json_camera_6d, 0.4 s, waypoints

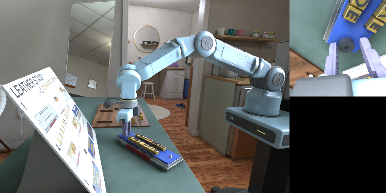R -65 123 696, -4 97 22, -17 21 -96, 35. Base. Camera 312, 4 -98 -21
{"arm": {"position": [-0.065, 0.123, 0.696], "rotation": [0.985, 0.072, -0.158, -0.170, 0.215, -0.962], "gripper": 0.035}, "base": [0.000, 0.000, 0.000]}

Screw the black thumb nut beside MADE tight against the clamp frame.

{"arm": {"position": [-0.065, 0.124, 0.694], "rotation": [0.984, 0.073, -0.161, -0.173, 0.214, -0.961], "gripper": 0.000}, "base": [0.000, 0.000, 0.000]}
